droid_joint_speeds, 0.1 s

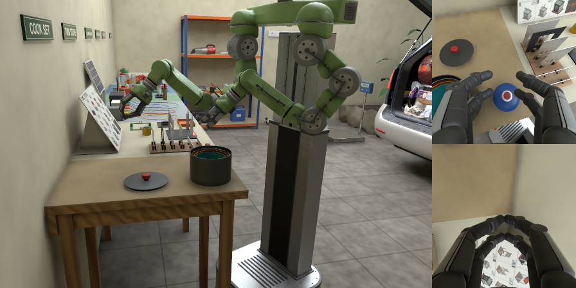R joints 12 -12 56 84 147 105 147, 602 -313 205, 65 -14 -74, 73 -16 67, 0, tips 18 -6 146, 18 7 146, -18 8 146, -18 -5 146. L joints -61 -52 71 102 134 97 -100, 324 -116 179, 54 -41 -73, -61 -79 -1, 40, tips 18 28 146, 18 -28 146, -18 -28 146, -18 28 146. Torso joints 762. Base. Camera 1061 1027 516, -54 -78 -30, -83 56 2

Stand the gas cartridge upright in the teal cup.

[-0.03, 0.05, -0.02, -0.05, -0.02, -0.02, 0.03, 1.00, 0.000, 0.000, 0.000, 0.000, 0.000, 0.000, 0.000, 0.000, 0.000, 0.000, 0.000, 0.000, 0.09, 0.26, -0.34, 0.22, 0.01, 0.16, -0.17, 0.69, 0.000, 0.000, 0.000, 0.000, 0.000, 0.000, 0.000, 0.000, 0.000, 0.000, 0.000, 0.000, -0.001, -0.061, -0.021, -0.07]
